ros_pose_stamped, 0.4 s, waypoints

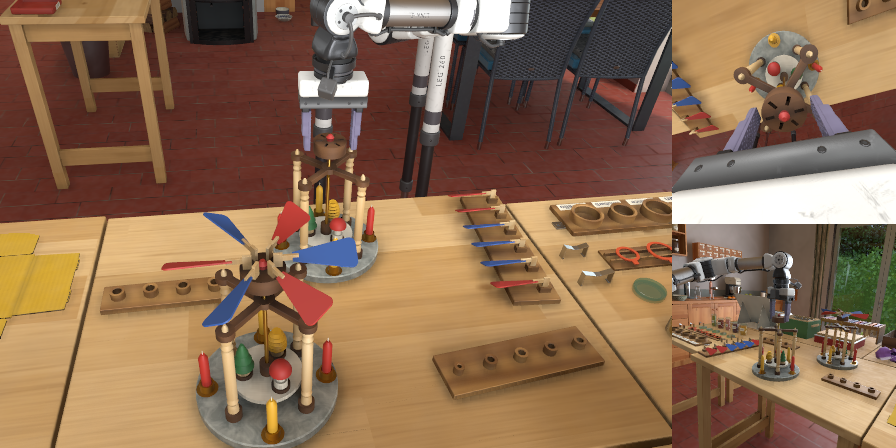R 730 -135 241, 0 0 -100, 13 -99 0, 70. Base. Camera 1594 -136 703, -80 2 -59, -1 100 5
pose: {position: {x: 0.7297, y: -0.1353, z: 0.2412}, orientation: {x: 0.998, y: 0.067, z: 0.002, w: 0.001}}
gripper: {position: 0.0702}
base: {forward: 0.0000, left: 0.0000, turn_left: 0.000}

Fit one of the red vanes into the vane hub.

pose: {position: {x: 0.7277, y: -0.1306, z: 0.2743}, orientation: {x: 0.998, y: 0.058, z: 0.002, w: 0.002}}
gripper: {position: 0.0302}
